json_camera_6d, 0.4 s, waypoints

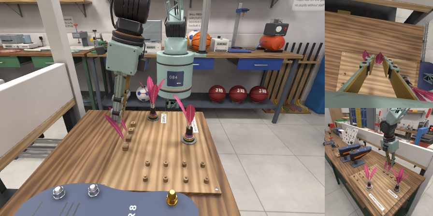R -154 17 599, -23 86 46, 3 -46 89, 33. Camera 411, 0 -89 -46
{"arm": {"position": [-0.154, 0.017, 0.599], "rotation": [-0.973, -0.217, -0.078, 0.032, -0.461, 0.887], "gripper": 0.033}}

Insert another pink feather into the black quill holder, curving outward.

{"arm": {"position": [-0.154, 0.014, 0.597], "rotation": [-0.973, -0.217, -0.078, 0.031, -0.460, 0.887], "gripper": 0.031}}
